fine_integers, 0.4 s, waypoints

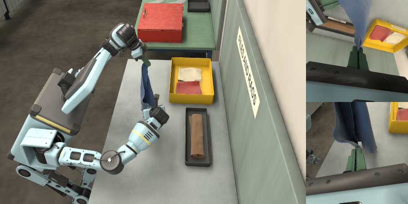R 545 75 172, -33 80 -51, 92 38 0, 2. L 534 173 400, 48 8 -88, -9 99 5, 2. Base. Camera 706 -1137 1276, -9 75 -65, 100 9 -3
54521,7479,17228,-12110,-18155,-6949,185,53420,17313,40015,-1040,26385,921,187,0,0,0

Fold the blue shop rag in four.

54561,7553,17153,-12128,-18192,-6919,108,53454,17377,39979,-1029,26396,922,66,-2,5,0
